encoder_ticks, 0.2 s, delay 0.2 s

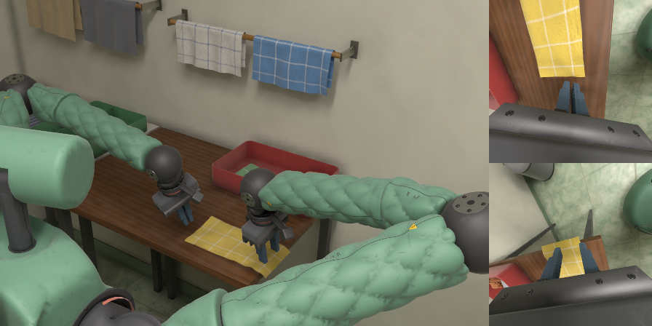R joints 130 49 -124 137 -88 69 1, 569 -173 74, 24 0 -97, -96 14 -24, 34. L joints 107 43 -99 137 -101 83 166, 573 82 67, 35 -1 -94, -89 32 -33, 6. Torso joints 456. Camera -357 -710 903, 73 48 -48, 56 -83 2
3526,2601,638,3606,1043,2828,2057,34,3266,2534,918,3603,903,2995,3935,6,456

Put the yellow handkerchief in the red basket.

3520,2614,642,3547,1174,2846,2076,34,3256,2536,927,3567,941,2981,3891,8,456
